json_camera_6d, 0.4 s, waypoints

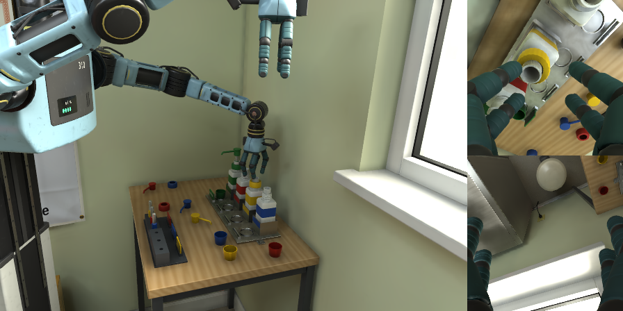R 74 -165 651, -4 95 31, 7 -30 95, 112, tips 19 -66 131, 19 66 131, -19 66 131, -19 -66 131. L 73 58 1262, -4 95 32, -57 24 -79, 42, tips 18 29 131, 19 -29 131, -19 -29 131, -19 29 131. Base. Camera 642, 4 -95 -31
{"right": {"position": [0.074, -0.165, 0.651], "rotation": [-0.996, -0.059, 0.059, 0.075, -0.302, 0.950], "gripper": 0.112, "thumb": [0.019, -0.066, 0.131], "index": [0.019, 0.066, 0.131], "middle": [-0.019, 0.066, 0.131], "ring": [-0.019, -0.066, 0.131]}, "left": {"position": [0.073, 0.058, 1.262], "rotation": [0.823, 0.208, -0.528, -0.566, 0.243, -0.787], "gripper": 0.042, "thumb": [0.018, 0.029, 0.131], "index": [0.019, -0.029, 0.131], "middle": [-0.019, -0.029, 0.131], "ring": [-0.019, 0.029, 0.131]}, "base": [0.000, 0.000, 0.000]}

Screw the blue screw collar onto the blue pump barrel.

{"right": {"position": [0.073, -0.166, 0.651], "rotation": [-0.997, -0.057, 0.060, 0.075, -0.303, 0.950], "gripper": 0.112, "thumb": [0.019, -0.066, 0.131], "index": [0.019, 0.066, 0.131], "middle": [-0.019, 0.066, 0.131], "ring": [-0.019, -0.066, 0.131]}, "left": {"position": [-0.010, 0.065, 1.190], "rotation": [0.943, -0.061, 0.328, 0.331, 0.300, -0.895], "gripper": 0.043, "thumb": [0.019, 0.030, 0.131], "index": [0.019, -0.030, 0.132], "middle": [-0.019, -0.029, 0.131], "ring": [-0.019, 0.029, 0.131]}, "base": [0.000, 0.000, 0.000]}
